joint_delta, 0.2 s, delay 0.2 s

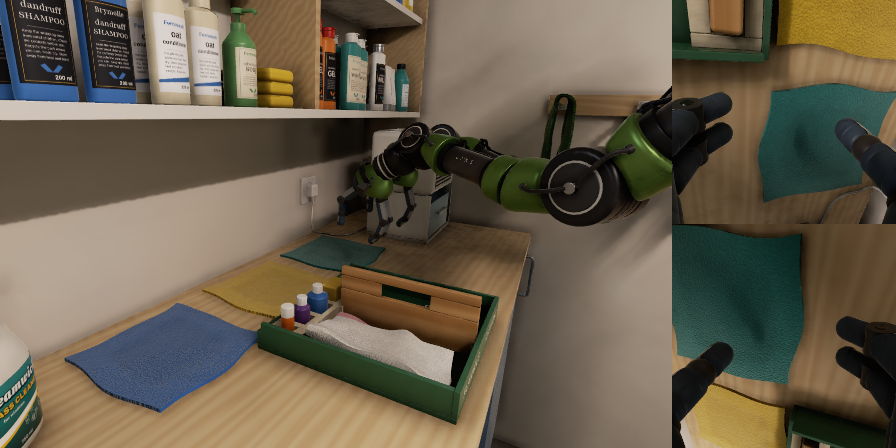R joints 9 21 90 15 -55 163, 711 -282 127, 29 3 -96, -95 -10 -29, 71, tips 0 -45 145, 12 43 147, -12 44 147. L joints -33 38 62 -33 -52 -140, 718 -118 128, 29 -1 -96, 96 -4 29, 71, tips 0 45 146, 12 -43 147, -12 -44 147. Torso joints 712. Base. Camera 370 696 386, 43 -86 -27, -89 -45 2

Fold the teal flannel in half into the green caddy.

R500504492500503499501t500500500i500500500m500500500 L501505490500504502501t500501500i500500500m500500500 B546473500
